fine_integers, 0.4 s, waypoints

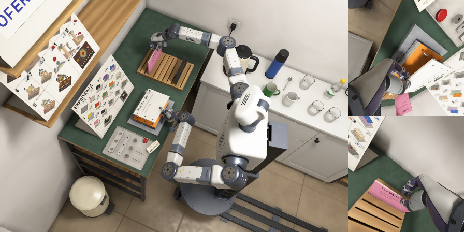R 588 -604 192, -1 0 -100, 98 -21 -1, 11, tips 15 34 124, 24 60 126, 6 59 125, -10 40 66, -21 39 59. L 471 -213 108, 84 -54 -6, 9 2 100, 0, tips 14 -38 124, 23 -51 125, 6 -52 124, -10 -43 56, -22 -41 51. Camera 398 645 1703, -1 -46 -89, -98 -17 10
58790,-60378,19190,-24397,-19677,183,1058,1457,3380,12446,2409,5980,12580,626,5895,12528,-1012,4015,6590,-2124,3941,5918,47118,-21312,10775,14502,8565,7169,0,1432,-3781,12356,2335,-5062,12541,642,-5192,12417,-1001,-4255,5620,-2180,-4144,5108

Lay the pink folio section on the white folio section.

58842,-60570,18590,-24448,-19724,90,941,1461,3376,12445,2407,5983,12579,622,5858,12531,-1026,3922,6492,-2174,3944,5876,47032,-21234,10858,14431,8443,7181,0,2112,-7857,9924,1682,-2860,11357,411,-3409,11240,-1013,-4280,5608,-2105,-4061,5192
